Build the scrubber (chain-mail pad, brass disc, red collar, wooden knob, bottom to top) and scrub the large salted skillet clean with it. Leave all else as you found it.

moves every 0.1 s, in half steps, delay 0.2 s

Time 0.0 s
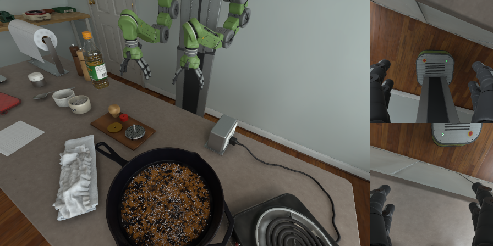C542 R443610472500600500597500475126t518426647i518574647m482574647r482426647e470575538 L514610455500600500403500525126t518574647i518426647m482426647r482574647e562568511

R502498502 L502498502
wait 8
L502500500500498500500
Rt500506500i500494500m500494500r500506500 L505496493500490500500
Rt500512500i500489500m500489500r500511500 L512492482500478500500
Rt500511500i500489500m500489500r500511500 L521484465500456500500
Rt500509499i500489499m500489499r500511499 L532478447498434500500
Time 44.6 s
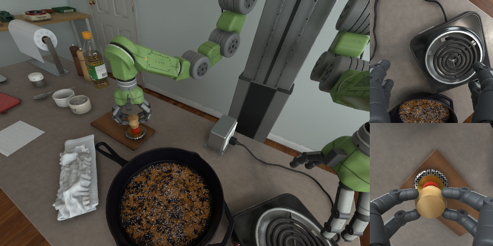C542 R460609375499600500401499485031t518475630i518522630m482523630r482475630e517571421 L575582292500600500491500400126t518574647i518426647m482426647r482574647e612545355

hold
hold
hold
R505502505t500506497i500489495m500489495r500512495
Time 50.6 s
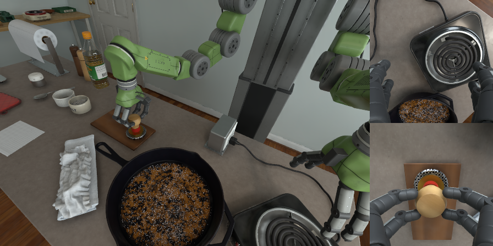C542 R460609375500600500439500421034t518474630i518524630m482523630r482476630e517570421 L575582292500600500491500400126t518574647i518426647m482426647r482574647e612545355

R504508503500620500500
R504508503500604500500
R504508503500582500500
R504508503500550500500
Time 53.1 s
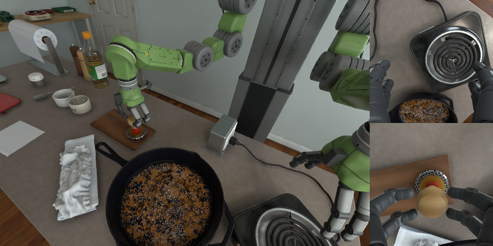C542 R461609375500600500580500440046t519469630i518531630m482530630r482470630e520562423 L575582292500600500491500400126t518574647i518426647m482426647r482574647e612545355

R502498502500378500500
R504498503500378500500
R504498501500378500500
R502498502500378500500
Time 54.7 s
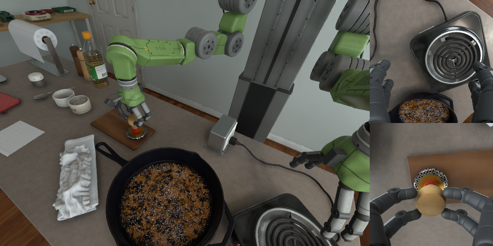C542 R461609375500600500418500557036t519473630i518524630m482522631r482476631e521550424 L575582292500600500491500400126t518574647i518426647m482426647r482574647e612545355

R502508500500582500500t500518492i500476486m500476485r500527485
R502514502500600500500t500519491i500473483m500474483r500529482
R502520502500608500500e498522498
R501526504502610500500
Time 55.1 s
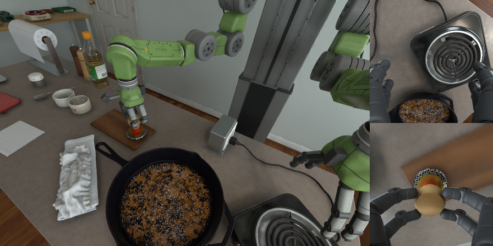C542 R461609375500600499450501587033t519474630i518523630m482521630r482476630e521552424 L576582292500600500491500400126t518574647i518426647m482426647r482574647e612545355

R499532504502610498500
R497538504503610496500
R497538506503610496500 L494500501500500500500
R497538506503608496500
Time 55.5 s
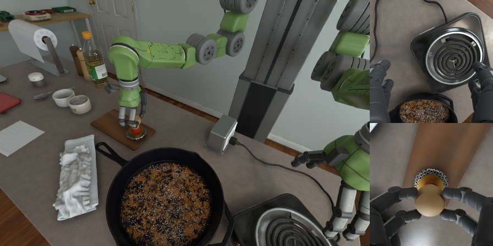C542 R461609375498600499527502596033t520475629i518523629m482521629r482476630e521556424 L576582293500600500491500400126t518574647i518426647m482426647r482574647e612545355

R497538507501610496500
R497538507501610496500
R499538508503610494500
R498536510501608494500
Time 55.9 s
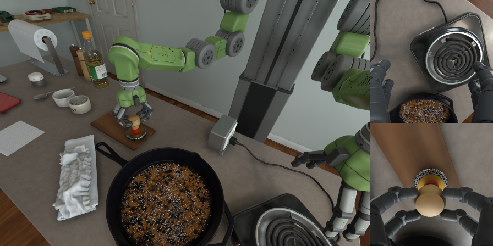C542 R461609374498600499588503548033t520475629i518524629m482521629r482476630e520560423 L576582292500600500491500400126t518574647i518426647m482426647r482574647e612545355

R498536510501610496500
R500536512501610496500 L496498501
R500536512501610494500e500522502
R500536512501610494500
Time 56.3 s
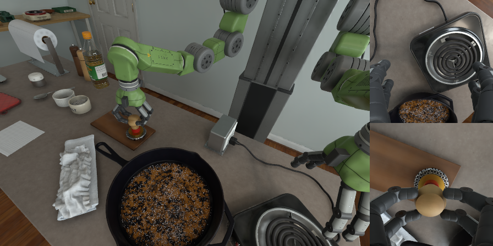C542 R461609374498600499596502472033t520475629i518524628m482521629r482476630e519564422 L576582292500600500491500400126t518574647i518426647m482426647r482574647e612545355

R502536513501610496500
R504536513501610496500
R504536511499610496500
R504536511499610496500
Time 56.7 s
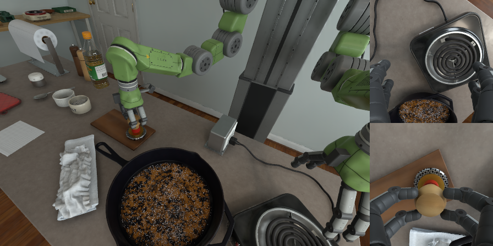C542 R460609374498600500548501412033t520475628i518524628m482521629r482477630e518566422 L576582292500600500491500400126t518574647i518426647m482426647r482574647e612545355

R506536511501610496500
R506536509501612496500
R505536505500612498500
R505536505500608498500
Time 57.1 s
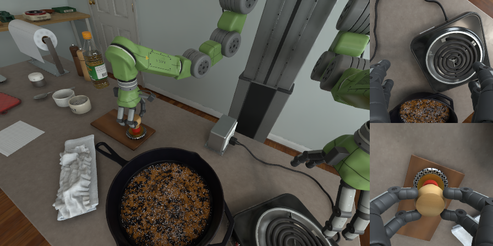C542 R460609375499600500471500404033t520475628i518524629m482521629r482476629e517570421 L576581293500600500491500400126t518574647i518426647m482426647r482574647e612545355

R505536505500590498500
R503536505500566498500
R503536507500538498500
hold
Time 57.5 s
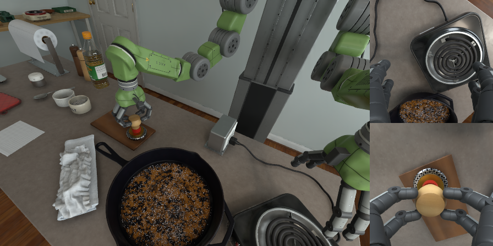C542 R461609375499600499417499444033t520475628i518524629m482521629r482477629e517573421 L576582293500600500491500400126t518574647i518426647m482426647r482574647e612545355

hold
R505526507
R505516507t499514495i500478489m500479489r500522489
R503508507t499505498i500491497m500492497r500508497
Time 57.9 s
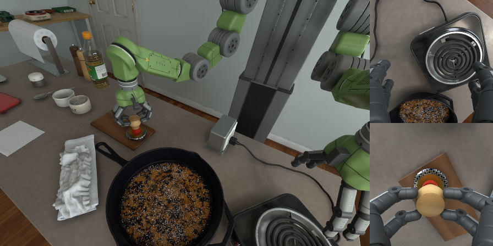C542 R461609374499600499412498452033t520475628i518524629m482521629r482477629e516573421 L576582293500600500491500400126t518574647i518426647m482426647r482574647e612545355

R505500507t500499500i500500501m500500501r500501500
R505498507t500498500i500501500m500501500r500499500
R505498505502498500500t500497499i500502500m500502500r500498500
R504498503501474506500t500497500i500503500m500503500r500497500
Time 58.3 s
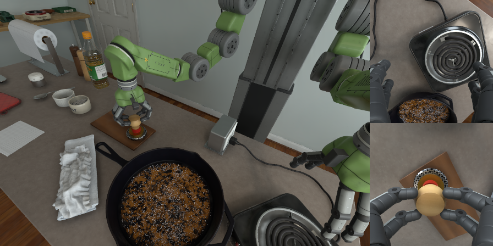C542 R461609375500600500412500453034t519474629i518524630m482521630r482477630e517573421 L575582292500600500491500400126t518574647i518426647m482426647r482574647e612545355

R504498503500448512500t500496502i500506500m500507500r500493500
R506500501499428516500t500497502i500507501m500509501
R504500501501418518500i500506501r500495501
R504500501500414520500t499499501i500503501
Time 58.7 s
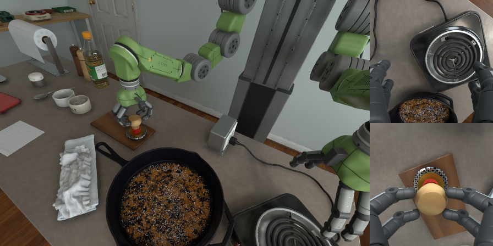C542 R461609375494600499426495433042t520470630i518529630m482526630r482472630e519574422 L575582292500600500491500400126t518574647i518426647m482426647r482574647e612545355

R504500501501414518500t499499500
R504502501501414518500i500499500m500501500r500499500
R502502502500414520500
R502502502500414520500
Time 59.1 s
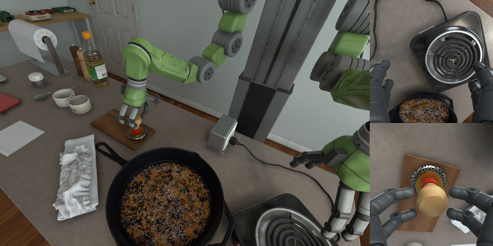C542 R461609375483598492482489402048t519469631i518533631m482531630r482469631e525578426 L575582292500600500491500400126t518574647i518426647m482426647r482574647e612545355

R502500502501414518500
R502500502501414518500
R502502500501414518500t500502500i500497500m500497500r500503500
R502502502501422518500t500504500i500495500m500495500r500505500
